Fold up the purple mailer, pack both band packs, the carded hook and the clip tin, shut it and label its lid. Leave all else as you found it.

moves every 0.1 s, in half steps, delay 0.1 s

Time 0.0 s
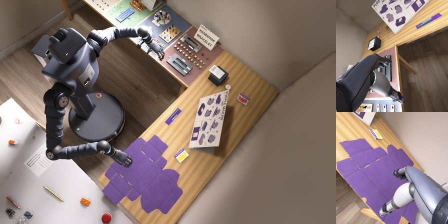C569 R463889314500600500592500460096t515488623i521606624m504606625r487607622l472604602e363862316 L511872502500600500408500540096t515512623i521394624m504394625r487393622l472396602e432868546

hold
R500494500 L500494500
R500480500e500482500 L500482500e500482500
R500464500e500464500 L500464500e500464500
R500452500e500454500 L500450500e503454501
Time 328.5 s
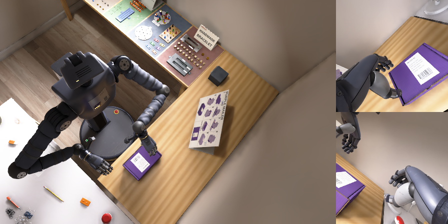C569 R444872295561566457559425469030t515524624i521569625m504569625r487570621l473572609e337823287 L505875331500600499436500577068t515495624i521412625m504412626r488411622l473409609e527842421

L563474585
L563478585e525458604
L565482586e521450608
L551486566
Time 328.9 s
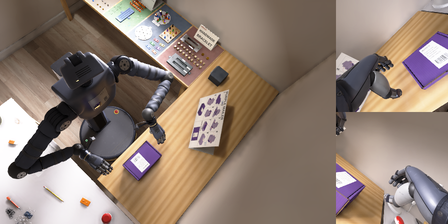C569 R444872295561566457559425469030t515524624i521569625m504569625r487570621l473572609e337823287 L519870349500600500436500577068t515495624i521412625m504412626r488411622l473409609e532834443

L523494533
hold
L498500496502500499500
hold
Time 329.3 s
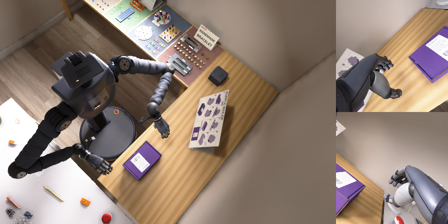C569 R444872295561566457559426469030t515524624i521569625m504569625r487570621l473572609e337823287 L522869353500600500436500577068t515495624i521412625m504412626r488411622l473409609e532832449

hold
L501500502
hold
R499498503 L502502499
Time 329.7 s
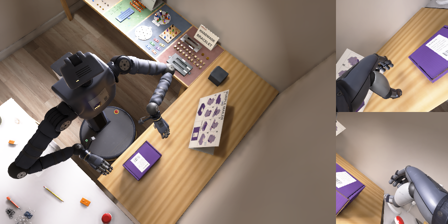C569 R444872295561566457559425469030t515524624i521569625m504569625r487570621l473572609e337823287 L522869353500600500436500577068t515495624i521412625m504412626r488411622l473409609e532832448

R497498504
hold
hold
hold
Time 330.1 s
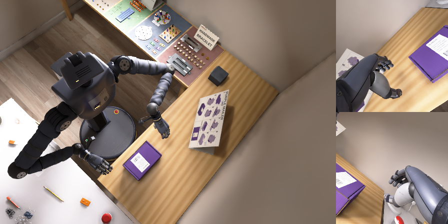C569 R444872295561566457559425469030t515524624i521569625m504569625r487570621l473572609e337823287 L522869353500600500436500577068t515495624i521412625m504412626r488411622l473409609e532832448

hold
hold
hold
R500500500
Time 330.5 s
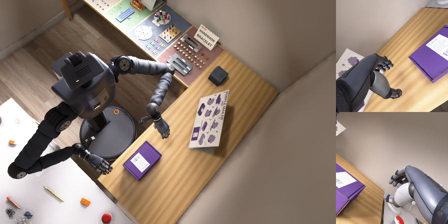C569 R444872295561566457559426469030t515524624i521569625m504569625r487570621l473572609e337823287 L522869353500600500436500577068t515495624i521412625m504412626r488411622l473409609e532832448

hold
hold
hold
hold
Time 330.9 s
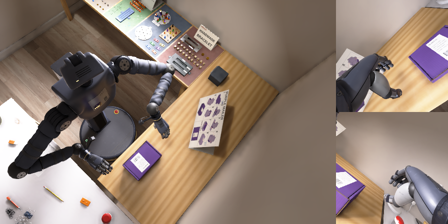C569 R444872295561566457559426469030t515524624i521569625m504569625r487570621l473572609e337823287 L522869353500600500436500577068t515495624i521412625m504412626r488411622l473409609e532832448

done
